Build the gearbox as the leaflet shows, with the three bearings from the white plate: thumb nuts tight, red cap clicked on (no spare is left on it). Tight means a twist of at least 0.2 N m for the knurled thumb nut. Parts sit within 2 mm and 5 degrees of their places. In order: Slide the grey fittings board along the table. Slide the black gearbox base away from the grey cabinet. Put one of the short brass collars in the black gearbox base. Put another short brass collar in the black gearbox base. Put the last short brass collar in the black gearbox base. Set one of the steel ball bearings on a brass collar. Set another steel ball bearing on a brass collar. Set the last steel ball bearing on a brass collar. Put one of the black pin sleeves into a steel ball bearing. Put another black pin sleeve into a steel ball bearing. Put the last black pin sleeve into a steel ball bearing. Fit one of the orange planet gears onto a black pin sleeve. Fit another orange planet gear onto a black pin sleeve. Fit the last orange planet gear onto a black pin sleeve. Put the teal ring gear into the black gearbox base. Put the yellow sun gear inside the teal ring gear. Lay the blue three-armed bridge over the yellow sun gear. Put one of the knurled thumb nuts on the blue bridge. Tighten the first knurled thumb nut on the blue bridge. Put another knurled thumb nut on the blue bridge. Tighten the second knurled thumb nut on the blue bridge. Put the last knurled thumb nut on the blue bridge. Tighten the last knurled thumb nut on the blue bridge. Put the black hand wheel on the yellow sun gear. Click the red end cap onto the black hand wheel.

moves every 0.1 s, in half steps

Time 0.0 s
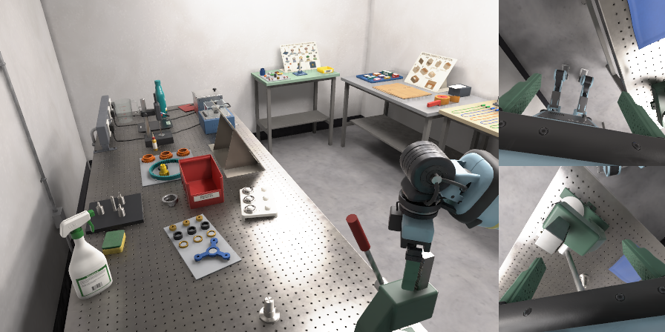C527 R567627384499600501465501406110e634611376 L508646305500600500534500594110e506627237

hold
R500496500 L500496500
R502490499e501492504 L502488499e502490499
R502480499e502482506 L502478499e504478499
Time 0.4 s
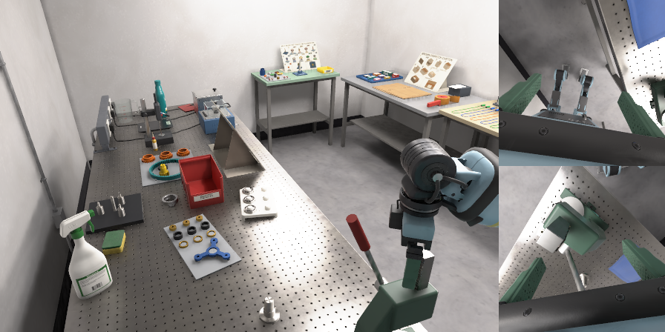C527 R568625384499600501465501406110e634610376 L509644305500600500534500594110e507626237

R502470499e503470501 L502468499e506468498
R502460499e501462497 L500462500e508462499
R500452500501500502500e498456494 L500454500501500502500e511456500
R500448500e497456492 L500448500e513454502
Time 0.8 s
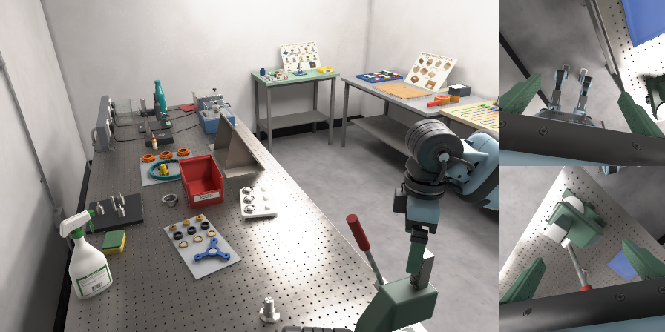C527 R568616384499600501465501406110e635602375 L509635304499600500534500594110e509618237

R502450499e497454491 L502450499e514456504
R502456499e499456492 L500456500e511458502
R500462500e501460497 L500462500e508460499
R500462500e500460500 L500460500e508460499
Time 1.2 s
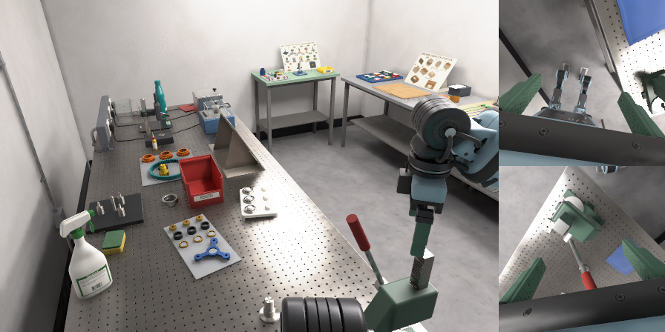C527 R568606384499600501465501406110e634593374 L509625304499600500534500594110e511608237

R500458500e501458497 L500458500e509458501
R502456499e501456496 L502456499e511456500
R502458499e502460499 L502458499e508458499
R500458500e503460501 L500458500e508458499
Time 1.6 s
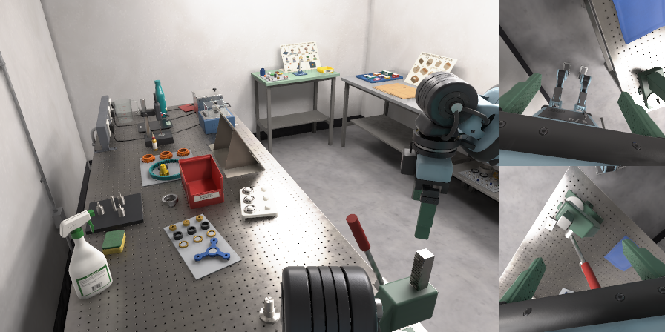C527 R569596383498600501465501406110e635583373 L509615304499600500534500594110e513599237

R501458502e503458501 L500456500e511456500
R502456499e503458501 L500456500e511456500
R502456499501500502500e504458505 L502456499501500502500e510456499
R502458499e504460505 L502458499e510458499
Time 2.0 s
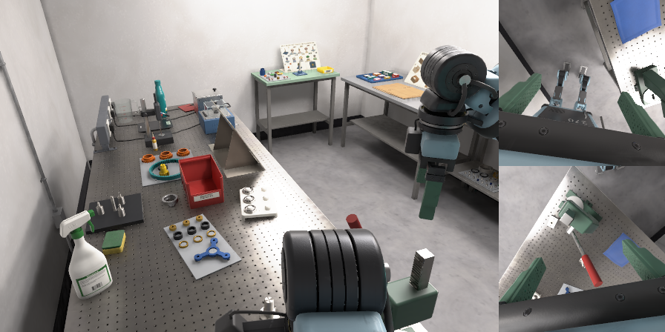C527 R569587383498600501465501406110e635574374 L509605304498600500534500594110e516589237

R502460499e502460506 L502460499e511460500
R500460500e502458506 L500458500e511458500
R500458500e502456506 L500456500e515456501
R500460500e503458508 L500460500e515458501
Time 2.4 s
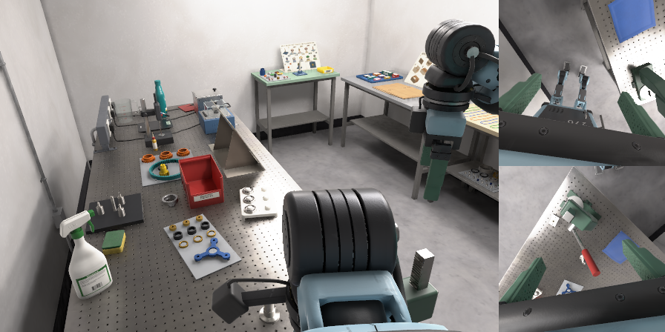C527 R569577383498600501465501406110e636565375 L510596304498600500534500594110e518580237

R500462500e501460510 L500464500e516462503
R496468501e498464513 L498470501e518464502
R494478502499500498500e500466511 L494480502499500498500e517468500
R492490503e496476508 L492492503e511482502
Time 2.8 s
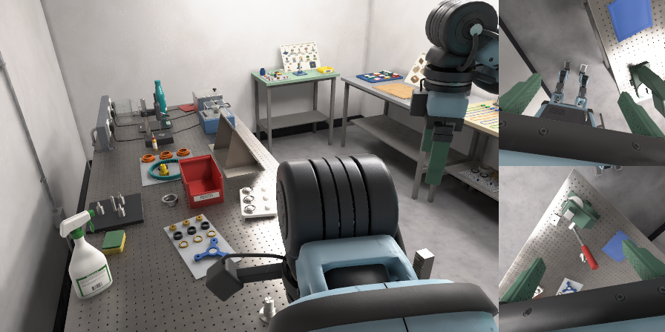C527 R569571384498600501465501406110e636557377 L509590304499600500534500594110e522572238

R491500503499500498500 L492502503499500498500e503496503
hold
R500498500
hold
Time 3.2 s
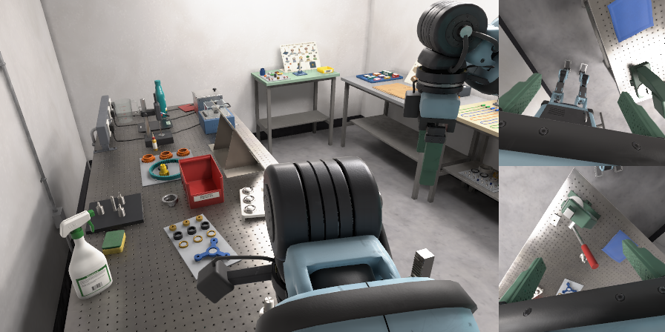C527 R567572384500600501465501406110e634555378 L508591305500600500534500594110e522572238

hold
hold
B498498501
B496495503
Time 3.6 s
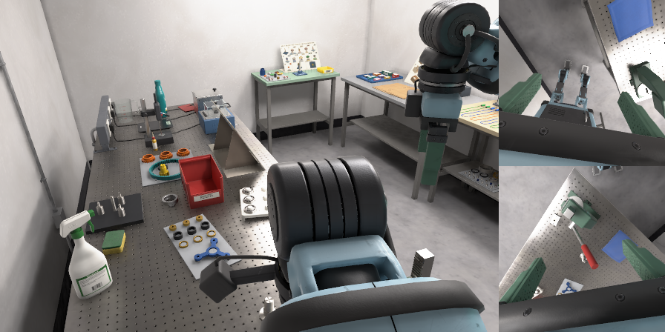C527 R567572384500600501465501406110e635555378 L508591305500600500534500594110e523571238

B492491505
B489487506
B486483508
B483480510
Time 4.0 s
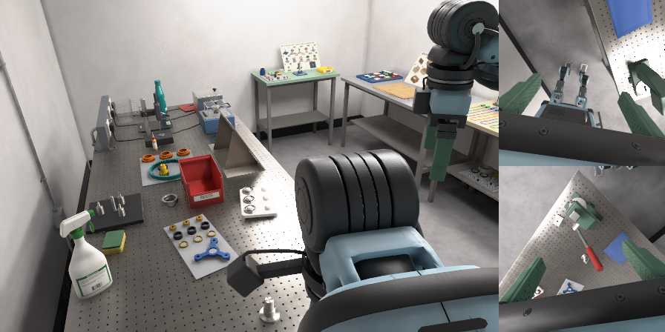C527 R572572387499600501467501406110e639555382 L515591306500600500532500595110e529571240

B480477512
L503500501 B478474514
B476472515
B473469516
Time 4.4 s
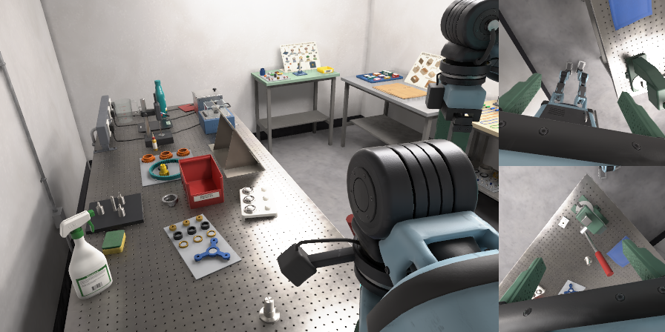C527 R581572393499600501471501404110e647555390 L527591310500600500528500596110e543571244

B471467517
B470465518
B470463519
B469462520
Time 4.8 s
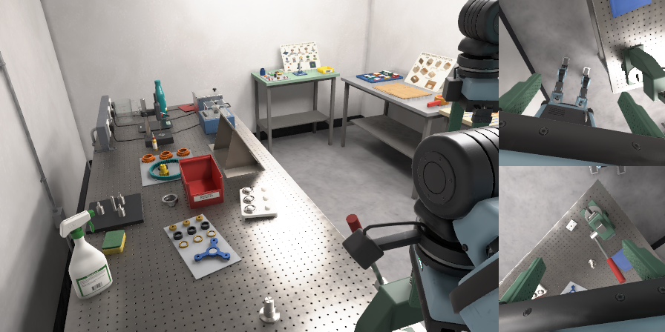C527 R592572401499600501477501403110e658555402 L543591315500600500523500597110e562571250

B468462520
B467462520
R502498499 B467461520
B467462520
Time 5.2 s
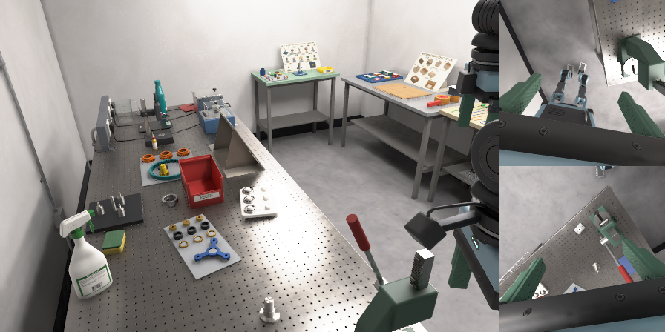C527 R603572411499600501483501401110e669555416 L559591322500600500516500599110e583571258

B468463519
B469463519
B471465518
B472467517
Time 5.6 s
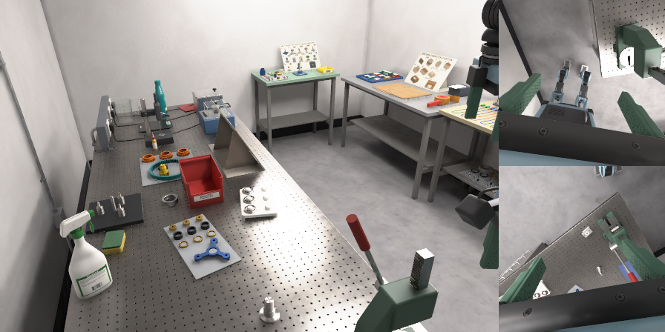C527 R613572421499600501489500401110e678555429 L574591330500600500511500599110e602571267

B474469516
B476471515
B478474514
B480478512
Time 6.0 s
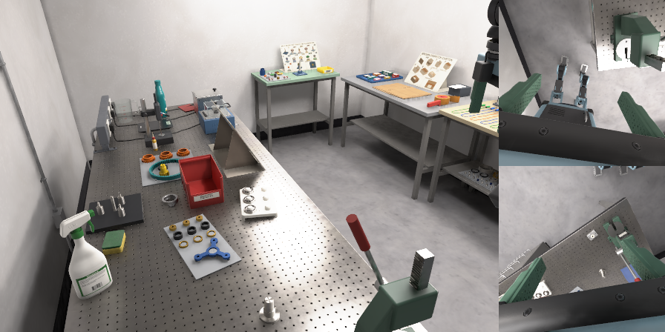C527 R620572429499600500493500400110e685555441 L586591336500600500506500600110e616571275

B483481510
B486484508
B489487507
B492491505
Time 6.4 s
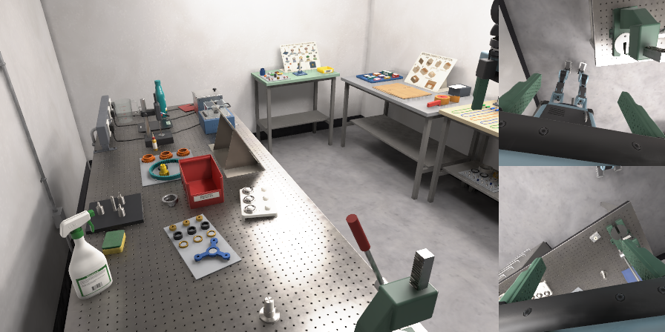C527 R624572434499600500495500400110e689555447 L592591340500600500504500600110e625571280

B496495503
hold
B500499500
B500498500
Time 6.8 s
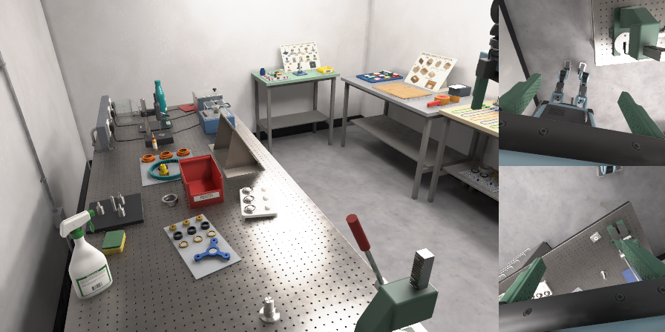C527 R623572434499600501496501400110e690555449 L592591340500600500504500600110e626571281

B501496501
B501494501
B501493502
B501492502
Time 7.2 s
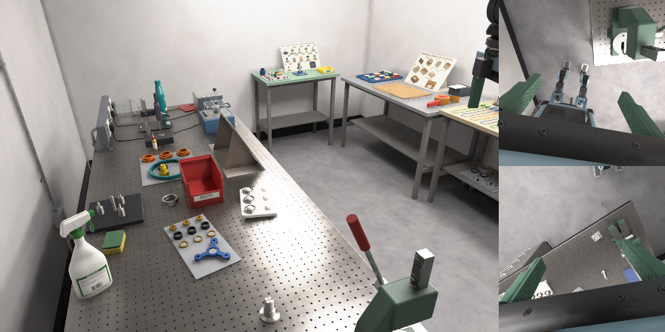C527 R623572436499600501496500400110e689555451 L592591343500600500503500600110e626571283

B501490502
B502489503
B502488503
B502486503
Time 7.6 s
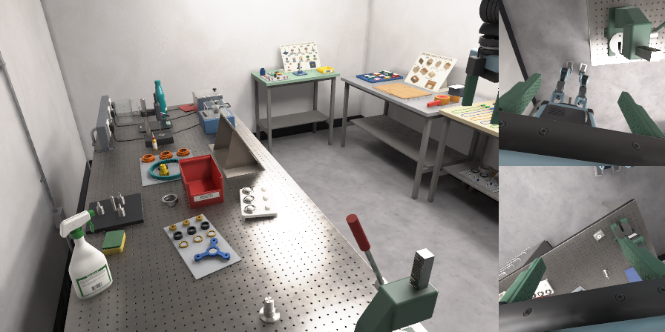C527 R622572441499600501497501400110e687555456 L591591347500600500502500600110e626571287

B503485504
B503484505
B503482505
B503481504
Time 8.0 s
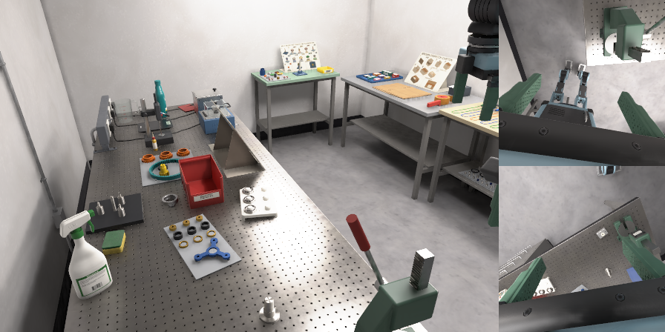C527 R619572447499600501498501400110e685555463 L590591352500600500501500600110e626571293

B504480505
B504478505
B504477506
B504476506
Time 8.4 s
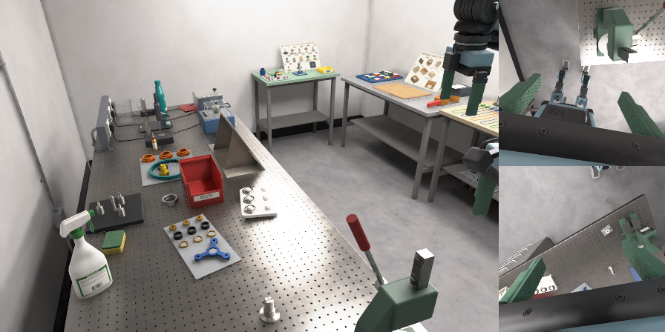C527 R616572455499600501500501400110e682555472 L588591360500600500499500600110e625571302

B504475506
B504474507
B505473507
B505471507
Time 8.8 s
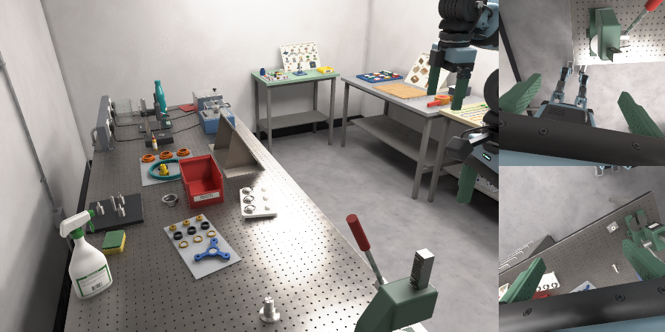C527 R612571465499600501502501400110e677555483 L586591370500600500497500600110e624571312

B505470507
B506470508
B506469508
B506468508
